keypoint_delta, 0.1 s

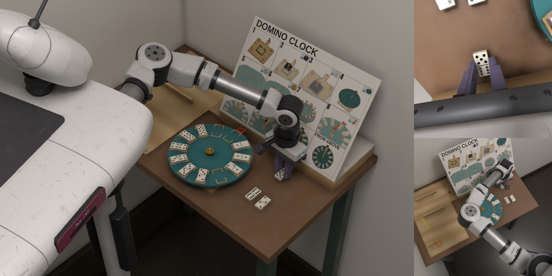R 186 1401 1280, 0 100 0, -69 0 72, 21. Base. Camera 1422, -1 70 71, 100 2 0

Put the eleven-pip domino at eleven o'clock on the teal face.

R489463510482500513516500486 B500500500
